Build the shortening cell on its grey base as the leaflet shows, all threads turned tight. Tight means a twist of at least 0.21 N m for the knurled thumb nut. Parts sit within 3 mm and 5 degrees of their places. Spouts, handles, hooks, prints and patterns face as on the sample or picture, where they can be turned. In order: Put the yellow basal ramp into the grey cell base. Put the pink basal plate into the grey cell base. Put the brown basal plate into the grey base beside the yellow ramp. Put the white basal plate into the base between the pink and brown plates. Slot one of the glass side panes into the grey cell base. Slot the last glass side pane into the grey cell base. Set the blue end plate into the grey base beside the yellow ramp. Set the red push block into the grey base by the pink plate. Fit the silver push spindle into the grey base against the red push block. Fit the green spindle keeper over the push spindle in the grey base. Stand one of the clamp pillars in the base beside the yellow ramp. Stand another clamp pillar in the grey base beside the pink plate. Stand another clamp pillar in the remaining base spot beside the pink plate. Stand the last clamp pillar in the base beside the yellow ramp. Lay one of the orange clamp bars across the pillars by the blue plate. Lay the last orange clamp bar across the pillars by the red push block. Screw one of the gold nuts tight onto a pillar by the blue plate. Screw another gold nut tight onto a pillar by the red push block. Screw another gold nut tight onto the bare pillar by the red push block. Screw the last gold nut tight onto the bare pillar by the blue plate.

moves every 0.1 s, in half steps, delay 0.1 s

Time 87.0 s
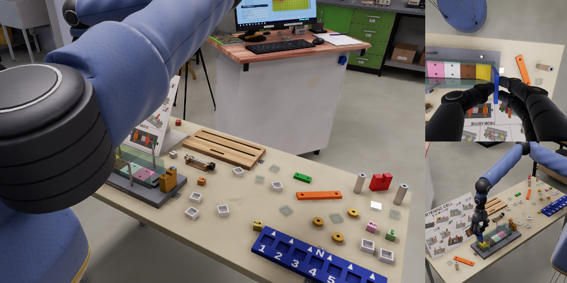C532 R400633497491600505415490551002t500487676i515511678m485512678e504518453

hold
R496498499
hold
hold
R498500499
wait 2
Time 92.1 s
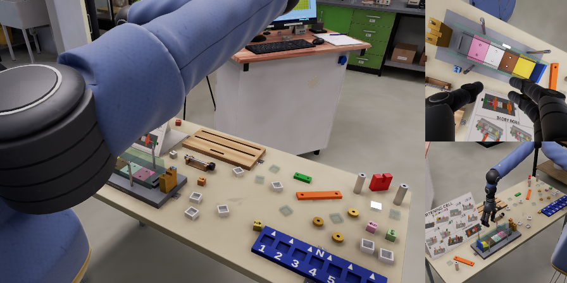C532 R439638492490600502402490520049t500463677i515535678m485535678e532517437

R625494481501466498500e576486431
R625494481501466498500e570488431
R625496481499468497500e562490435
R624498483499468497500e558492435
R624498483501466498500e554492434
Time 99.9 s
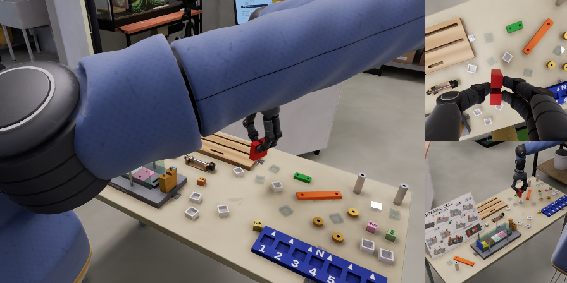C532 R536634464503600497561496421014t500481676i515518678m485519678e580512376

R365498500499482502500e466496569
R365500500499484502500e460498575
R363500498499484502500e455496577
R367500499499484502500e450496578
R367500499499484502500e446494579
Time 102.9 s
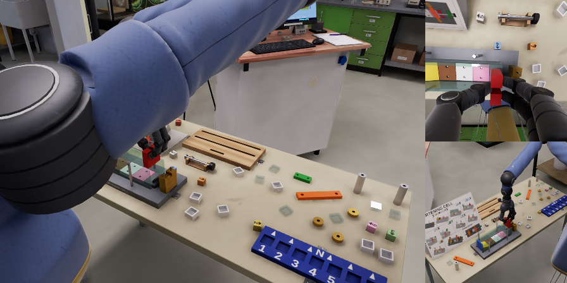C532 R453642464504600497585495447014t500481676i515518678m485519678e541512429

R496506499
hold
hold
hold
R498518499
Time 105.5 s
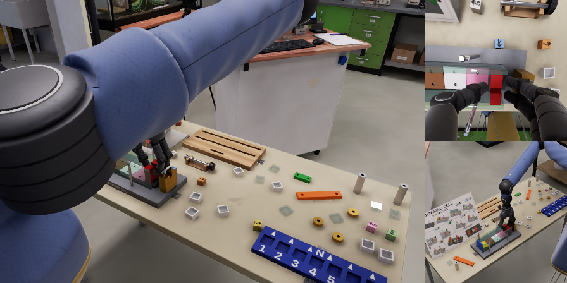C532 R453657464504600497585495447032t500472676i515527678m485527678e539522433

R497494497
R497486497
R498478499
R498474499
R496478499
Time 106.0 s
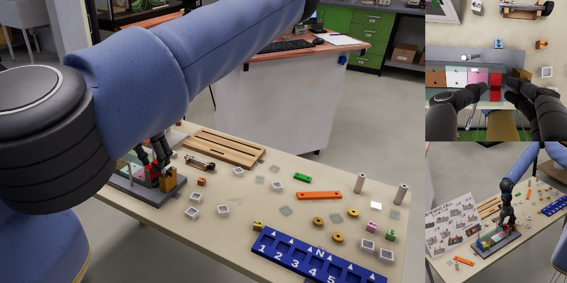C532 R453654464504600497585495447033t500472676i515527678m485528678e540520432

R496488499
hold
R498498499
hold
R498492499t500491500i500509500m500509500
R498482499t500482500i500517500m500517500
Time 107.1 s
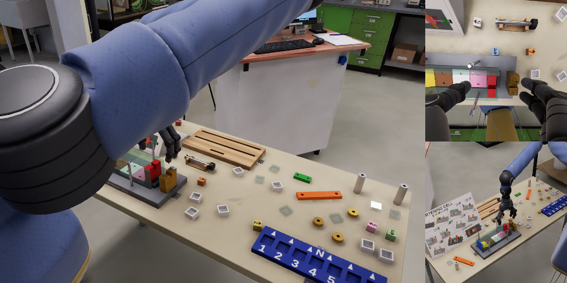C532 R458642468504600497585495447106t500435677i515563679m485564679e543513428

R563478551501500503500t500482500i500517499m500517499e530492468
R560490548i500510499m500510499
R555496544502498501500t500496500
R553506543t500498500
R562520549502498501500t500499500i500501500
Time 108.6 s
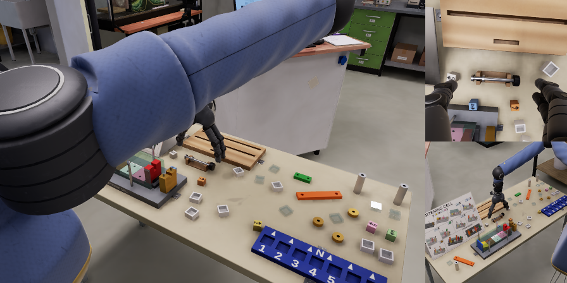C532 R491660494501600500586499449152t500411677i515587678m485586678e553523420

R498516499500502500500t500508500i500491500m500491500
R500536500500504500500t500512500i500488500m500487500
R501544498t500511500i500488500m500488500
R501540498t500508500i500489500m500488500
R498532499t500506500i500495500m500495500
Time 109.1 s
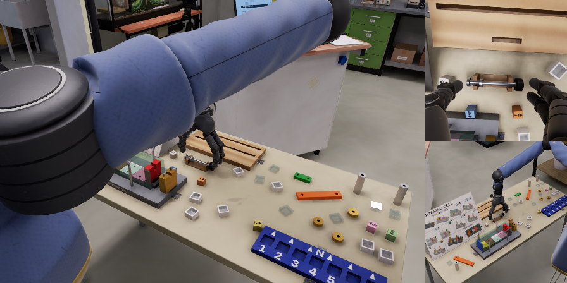C532 R491666494500600499585499448130t500422677i515575678m485574678e553528422

R497524497t500505500i500495500m500495500
R497512497t500495500i500499500m500499500
R498502499t500500501i500496501m500494501
Rt500507502i500492501m500491501
Rt500512502i500490501m500489501
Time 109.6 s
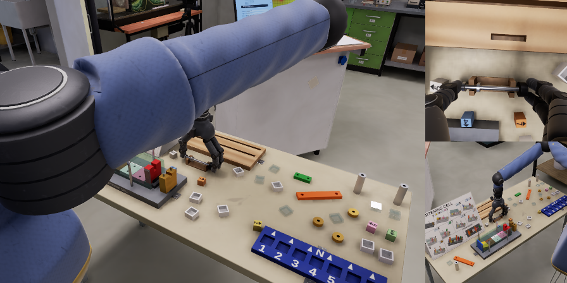C532 R491672494500600500585499448123t500423677i515569678m485568678e552532423

hold
Rt500514501i500488500m500486500
hold
Rt500515501
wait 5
R498494499
hold
hold
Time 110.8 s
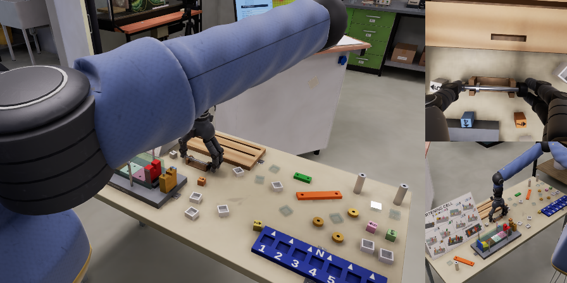C532 R491672494500600500585499448119t500424677i515566678m485567678e552532423

hold
R498486499
R499472497e498482499
R495448496
R491424490
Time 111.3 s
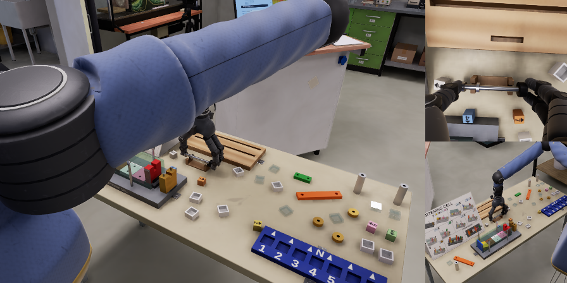C532 R491668494501600500585499448119t500424677i515566678m485567678e552530422

R484406480
R473400468
R461410453
R451428439e501458485
R448454436498498499500
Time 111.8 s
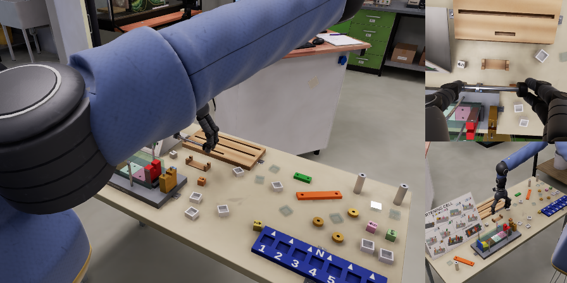C532 R485645486501600501585500447119t500424677i515566678m485567678e555516416

R449474438
R449490438
R449500438
R446510435e495508509
R446518435e491510514
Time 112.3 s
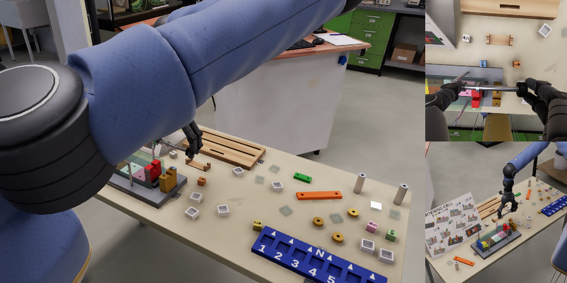C532 R472641469501600501585500448119t500424677i515566678m485567678e555512415

R456526445
R471530462
R484526480
R492518493
hold
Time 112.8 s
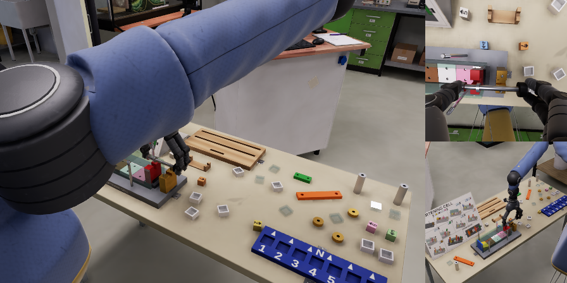C532 R463648458501600500586499448119t500424677i515566678m485567678e553516419

hold
R498496499500498500500
hold
hold
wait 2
R497504497
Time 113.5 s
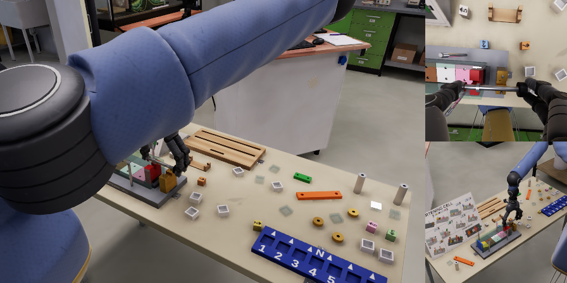C532 R463649458500600500586500449119t500424677i515566678m485567678e553517420

R497512497
R498512499
R498508499
R499508497
R497506497
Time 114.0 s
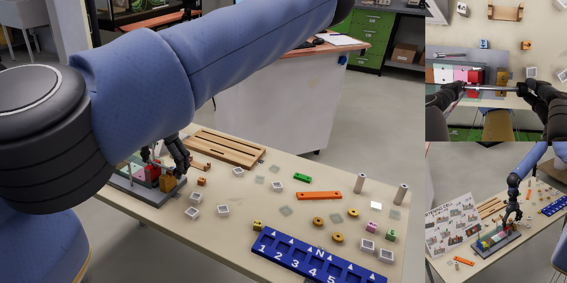C532 R463652458500600500586500449119t500424677i515566678m485567678e553520420

R496502499
hold
hold
hold
R499506497
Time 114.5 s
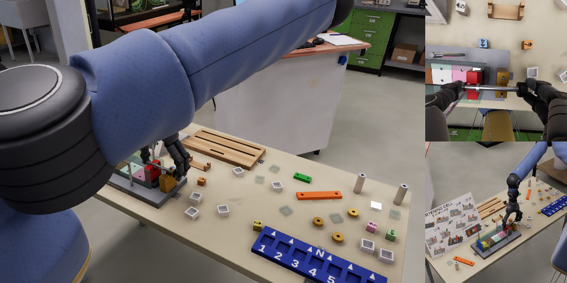C532 R463653458500600500586500449119t500424677i515566678m485567678e552521420

R499514497
R498514499
R497512501
R496506499
hold
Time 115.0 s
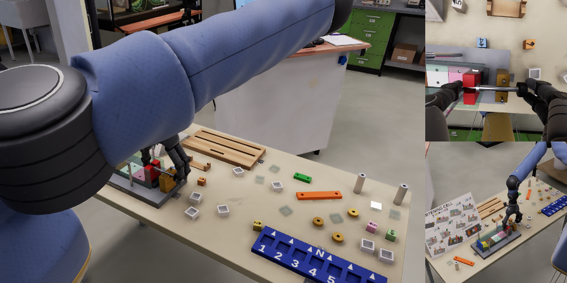C532 R464657458500600500586499449119t500424677i515566678m485567678e552523421

hold
hold
hold
hold
Rt500508501i500495500m500494500
Rt500499500i500500501m500500501
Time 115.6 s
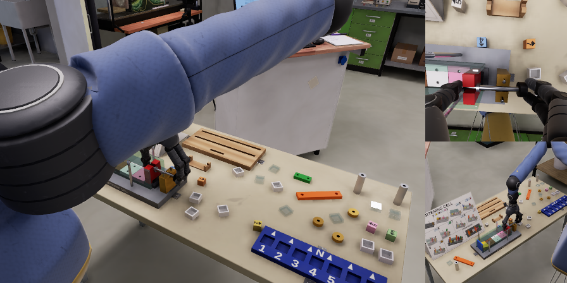C532 R463657458500600500586500449119t500424677i515566678m485567678e552524421

Rt500498500i500501500m500501500
Rt500497500i500503500m500502500
Rt500497500i500503500m500503500
Rt500494500i500509500m500510500
Ri500511500m500511500
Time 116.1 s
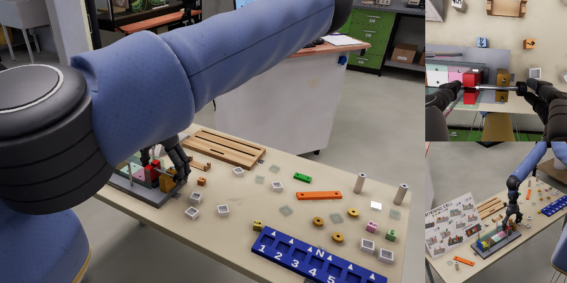C532 R463657458500600500586500449127t500420676i515570678m485570678e552523421

Rt500499500
hold
hold
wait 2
R498494499
R498486499
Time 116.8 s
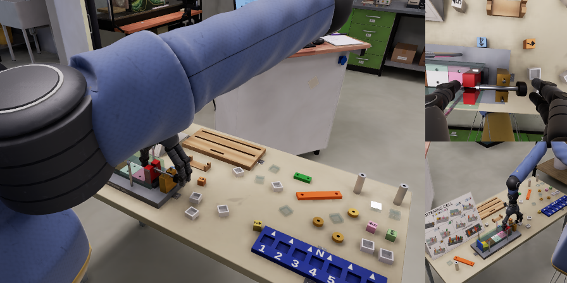C532 R463657458500600500586500449139t500418676i515580678m485580678e552523421

R496478499e502484494
R496474499
R498478499
R499488497
hold
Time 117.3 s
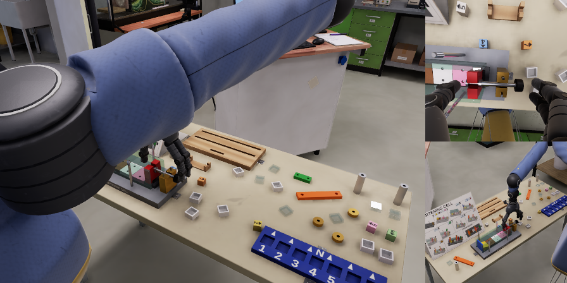C532 R463652458500600500586500449139t500418676i515580678m485580678e552520420

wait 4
R496498499
hold
R496498499
hold
hold
R499490497t500510500i500492500m500491500
R501484498t500514500i500489500m500488500
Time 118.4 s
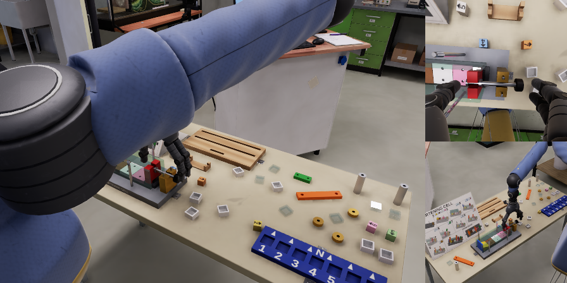C532 R463653458500600500586500449139t500418676i515580678m485580678e552520420

R511478499i500489500m500488500
R527476503t500507500i500489500m500488500
R552480507t500504500i500489500m500488500
R576486511t500504500i500489500m500488500e547492442
R597490514t500506500i500491500m500495500e553494431
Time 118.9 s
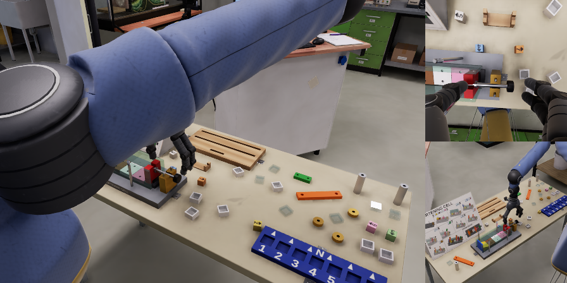C532 R470648459501600500586500449108t500433677i515564678m485562678e557517414

R611492517t500508500i500495500m500496500e555500426
R615494516t500509500i500497500e550506428
R617496517t500499500i500498500m500496500e545504431
R614496518t500499500m500499500
R616496519499500496500t500503500
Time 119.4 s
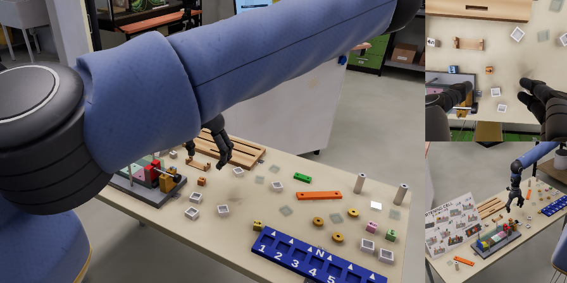C532 R497647463500600499586500449091t500442677i515556678m485555678e571516395

R617498517i500496500m500497500
R616498519t500503500i500499500m500501500e524506455
R619500517t500503500i500497500m500498500e521504458
R619500517t500501500i500502500m500502500e515504467
R615502516m500501500
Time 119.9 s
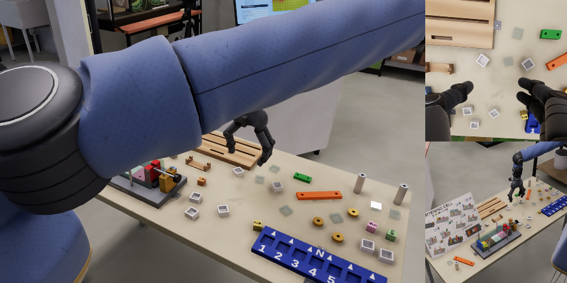C532 R534647469501600499586499449086t500444677i515553678m485553678e579517381

R614504518i500502500
R614512518
R612518517
R605528515501498496500e498516512
R590536514e499530515
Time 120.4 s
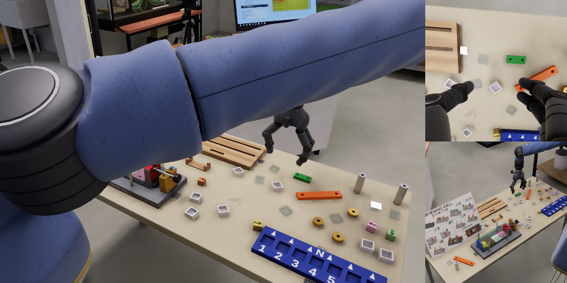C532 R567650474501600498586499449087t500445677i515554678m485554678e581521376

R564542509e506554508
R540544505
R516534501
R502520501501500498500
R496508499
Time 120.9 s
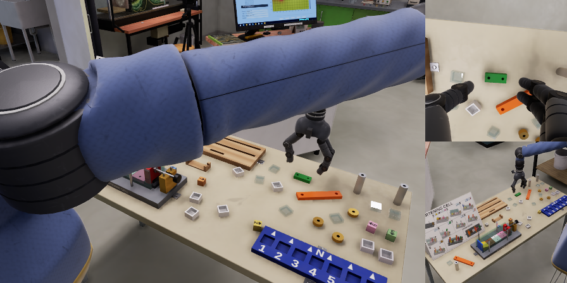C532 R583661477501600498587498450087t500445677i515554678m485554678e582529378

hold
hold
hold
hold
hold
R496494501
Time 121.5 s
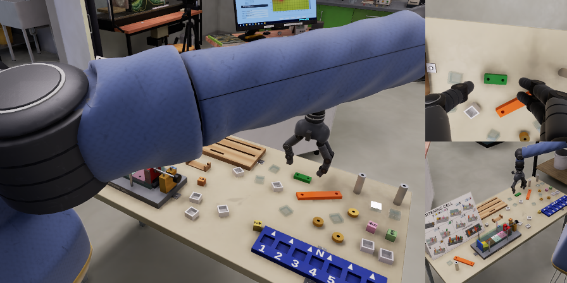C532 R583663477502600498587497450087t500445677i515554678m485554678e582530379

hold
hold
R499496497
hold
R499506497t500508500i500492500m500491500
R498524499500502500500t500512500i500488500m500488500
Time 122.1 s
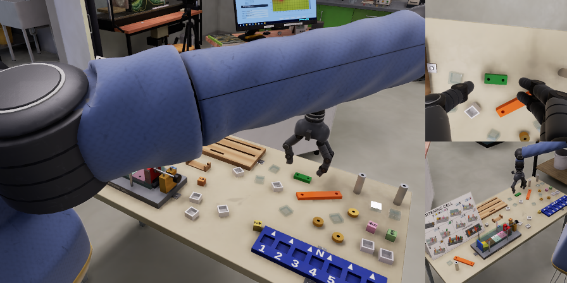C532 R583663477502600498587497450087t500445677i515554678m485554678e582530379

R498538499t500512500i500488500m500488500
R498542499t500512500i500488500m500488500
R498536499t500503500i500498500m500499500
R497526497t500504499i500496499m500497499
R497516497t500503500i500496500m500497500
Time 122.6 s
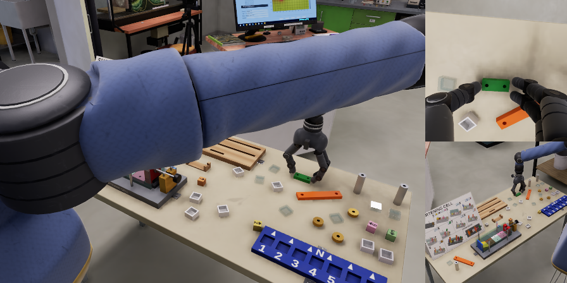C532 R584673477502600498586497449057t500460677i515540678m485539678e581535381

Rt500501500i500495500m500495500
R498502499t500502500i500498500m500499500
Rt500507499i500495499m500496499
Rt500513497i500492498m500493498
Rt500513497i500491498m500491498
Rt500514497i500490498
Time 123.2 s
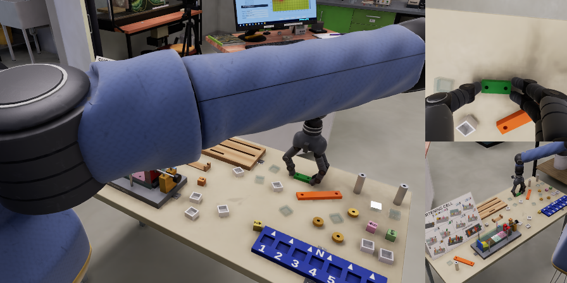C532 R583675477501600499586498449054t500461676i515538678m485538677e581536381

R499496497m500491499
R497484497
R491460497501502498500
R480432495501506498500
R463414491500514500500e503466486
R439408488499522502500e499460489
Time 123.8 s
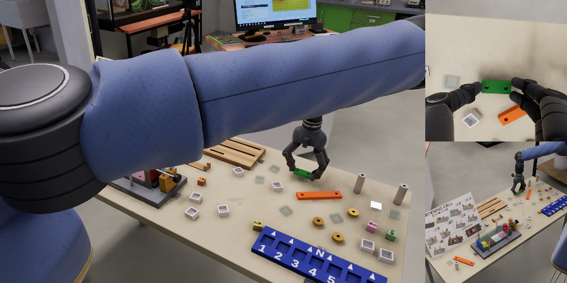C532 R582668477502600499585497448054t500462676i515538678m485538678e582532379

R416412486497532501500e499468491
R396426482498540499500
R383446479497544501500
R374462478497546501500
R374474478497548501500e494498519
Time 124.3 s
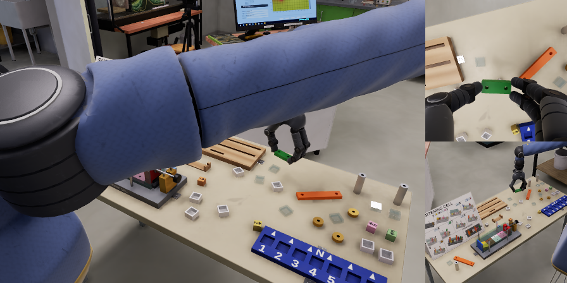C532 R558647472502600499565498424054t500462676i515538678m485538678e583524374

R376484479499546502500e488494528
R380488480499544502500e481476536
R386494480499542504500e478478539
R390496481499540504500e481494538
R389498479497542501500e481504542
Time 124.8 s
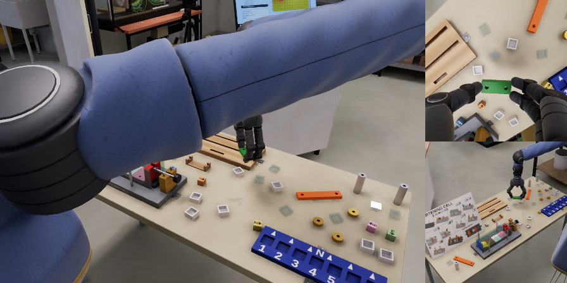C532 R526643467502600499527498404054t500462676i515538678m485538678e579519382

R384498480499544502500e478506547
R374500478499548502500
R371502475497548501500
R371502477499548502500e447482575
R376502479500546500500e445474574
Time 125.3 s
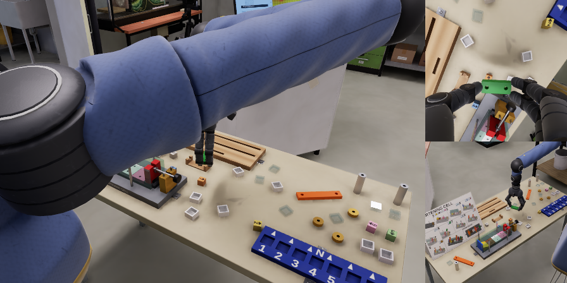C532 R494643461501600498484498401054t500462676i515538678m485538678e571520397

R390502481500542500500e453494564
R411510482499534502500e464512551
R441514488499524502500
R467516493499514502500
R484514497
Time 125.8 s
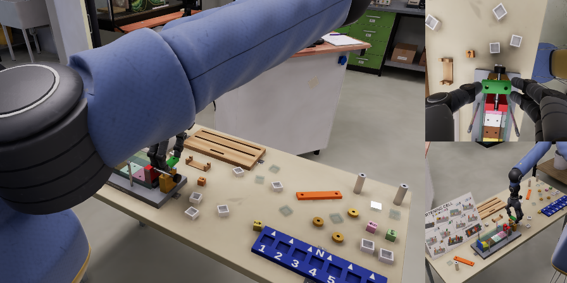C532 R468646457501600499451499413054t500462676i515538678m485538678e557518415

R494508498
hold
R496498499
hold
hold
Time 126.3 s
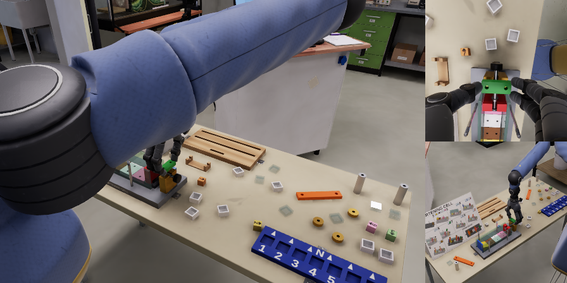C532 R466648456500600498449499414054t500462676i515538678m485538678e556520416

hold
hold
R499498497
hold
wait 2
R498506499500502500500
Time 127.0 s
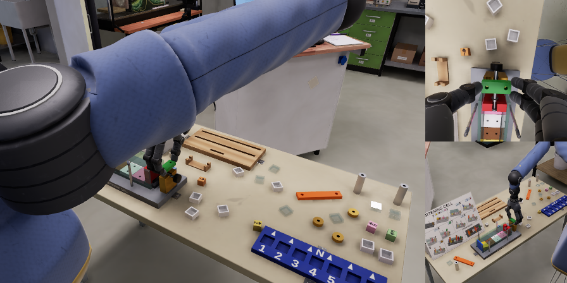C532 R466649456500600498449498414054t500462676i515538678m485538678e556520416

R498512499501504503500
R498512499
R499510497
R499510497
R498508499
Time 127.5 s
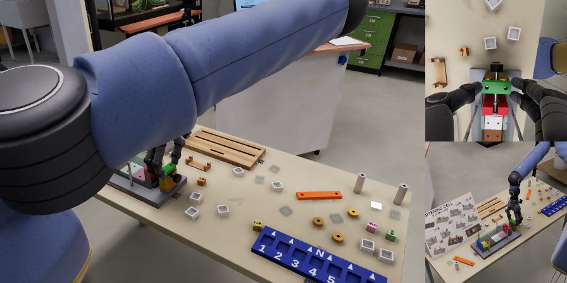C532 R466652456498600499447498415054t500462676i515538678m485538678e557523416

R499504497
hold
hold
Rt500509499i500493499m500492499
Rt500503500i500497500m500497500
Rt500499500i500501500m500501500
